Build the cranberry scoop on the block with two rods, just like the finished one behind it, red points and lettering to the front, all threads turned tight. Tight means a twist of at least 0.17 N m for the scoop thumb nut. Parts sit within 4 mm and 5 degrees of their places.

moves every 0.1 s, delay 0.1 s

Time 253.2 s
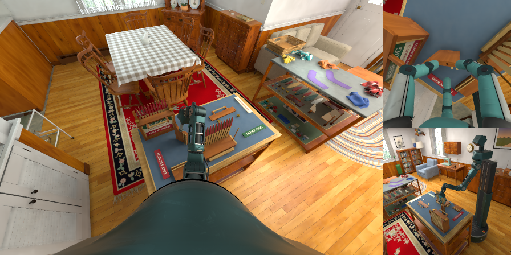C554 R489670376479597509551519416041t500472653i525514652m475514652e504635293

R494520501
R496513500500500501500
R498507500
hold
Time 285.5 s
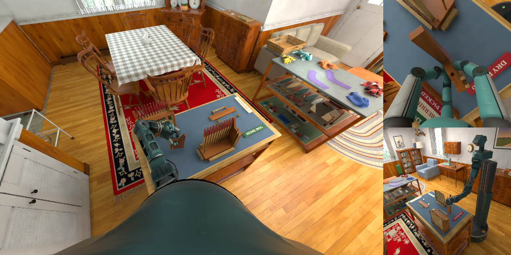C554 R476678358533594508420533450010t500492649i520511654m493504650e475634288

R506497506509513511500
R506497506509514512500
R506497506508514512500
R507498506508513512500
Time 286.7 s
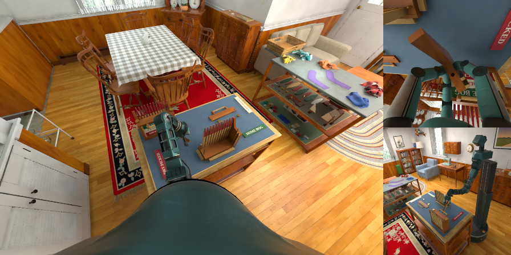C554 R483675366494593537401489513010t500492649i520511654m493504650e488638286

R507496503508514513500
R507495503508514513500
R507495502508513512500
R507494502507513512500
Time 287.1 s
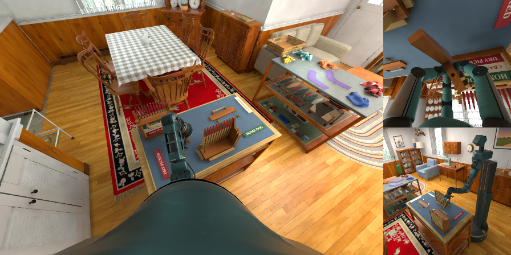C554 R486673367486586550410468530010t500492649i520511654m493504650e492640283

R507494502507514513500
R507494502507514513500
R507493502507513513500
R507492502507513513500
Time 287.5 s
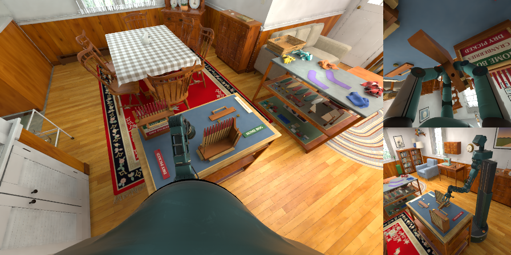C554 R489670369482577562426448543010t500492649i520512654m493504650e495642280

R507492501506513514500
R507492501506513514500
R507491500506514513500
R507490500505514513500
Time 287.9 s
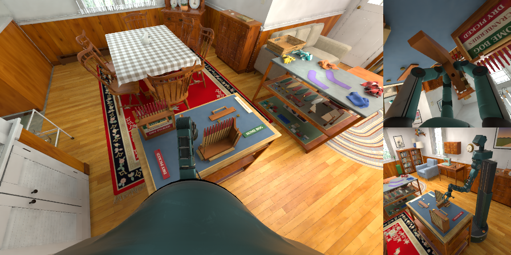C554 R492667370481567572448431550009t500492649i520512654m493504650e498644277

R507490500505513514500
R507490499505513514500
R507489499504513514500
R507488499504513515500
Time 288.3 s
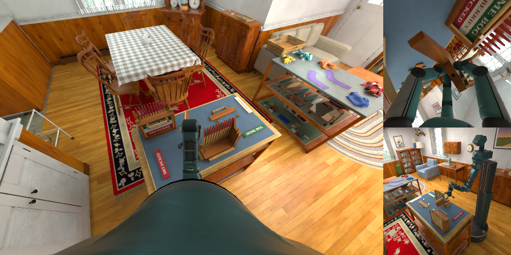C554 R495662370484558580474419553009t500492649i520512654m493504650e500645275

R506489499504513514500
R504493499502508508500
hold
hold
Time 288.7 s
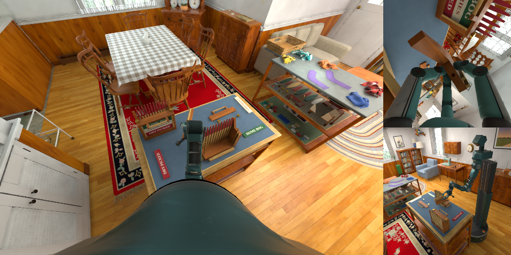C554 R497659370487554583492416553009t500492649i520512654m493504650e501645273

hold
R503495499502505506500
R506489498503511513500
R507487496503514515500
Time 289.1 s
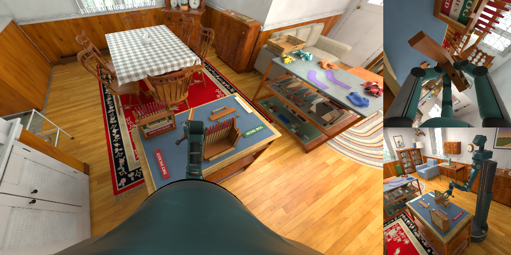C554 R498657369488551585503414551009t500492649i520512654m493504650e502646272

R507487496502513515500
R507487496501513515500
R507487496501513515500
R507487495501513515500
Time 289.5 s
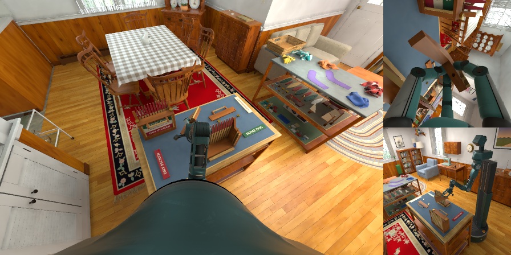C554 R502651368495547588533418546009t500492649i520512654m493504650e503646271

R508487495501512515500
R508487494501512516500
R508486494501512516500
R508485493500512515500
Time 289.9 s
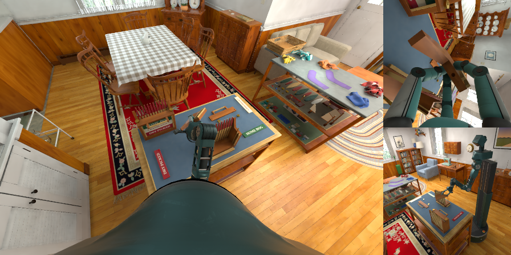C554 R505645365501546589559428537009t500492649i520512654m493504650e505646269

R509485493499512515500
R508485492499512516500
R508485492499512516500
R508485491499512516500
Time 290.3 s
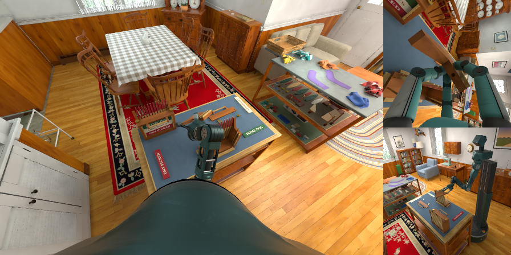C554 R509639362506549587580445525009t500492649i520512654m493504650e507646269

R509485491499512516500
R509485491498511516500
R509484490497511516500
R509484489497511516500
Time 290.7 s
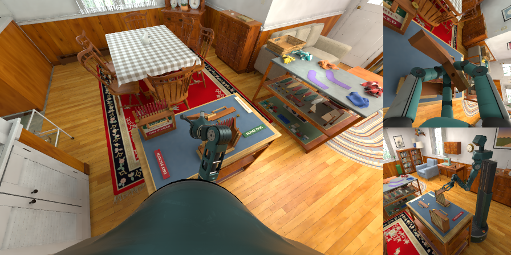C554 R513633358508554584594467512009t500492649i520512654m493504650e510646271

R509485489497511516500
R508486489496511516500
R508486488495511516500
R508487488495511515500
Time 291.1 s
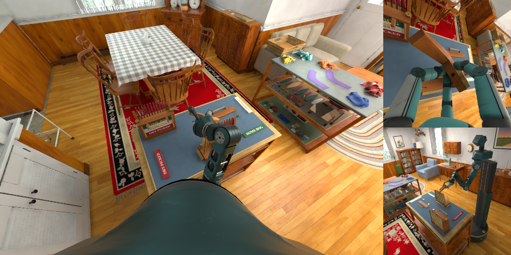C554 R516627353508561579600491497009t500492649i520512654m493504650e514644273

R508488488494511515500
R507490488493511515500
R506492488493511515500
R505495489492511515500
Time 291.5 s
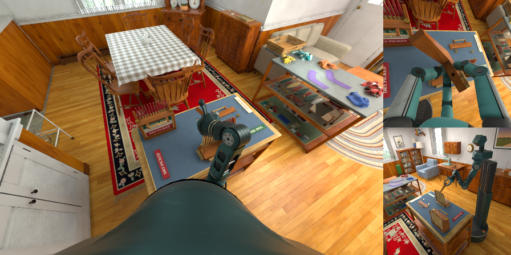C554 R519623347505570571597513480009t500492649i520512654m493504650e518642275

R504497490491510514500
R502501492490510514500
R500506494490510514500
R498512498489509514500
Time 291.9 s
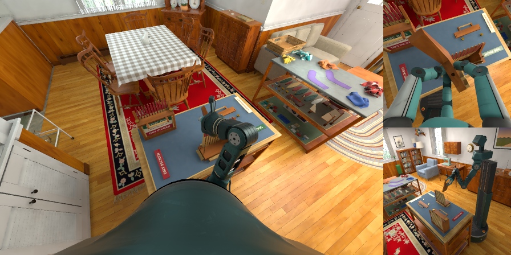C554 R520623343499580560588529463009t500492649i520512654m493504650e521641277

R496517501489508513500
R494522505491506510500
R494524508494504507500
R495521508497502504500
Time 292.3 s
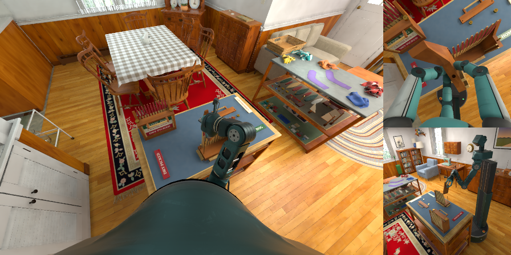C554 R518632345491587549579536450009t500493648i520512654m494504650e518643275

R496515506
R498508503
hold
hold
